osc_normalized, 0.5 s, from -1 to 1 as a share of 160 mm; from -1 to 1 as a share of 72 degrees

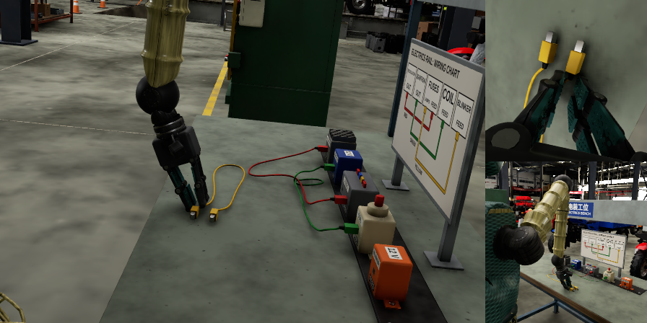R 595 -182 23, 36 -18 -92, -82 41 -40, 17. Camera 283 -1232 477, 34 88 -32, 94 -33 9

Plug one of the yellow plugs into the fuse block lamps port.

[0.004, -0.005, 0.003, 0.000, 0.000, 0.000, 1.00]
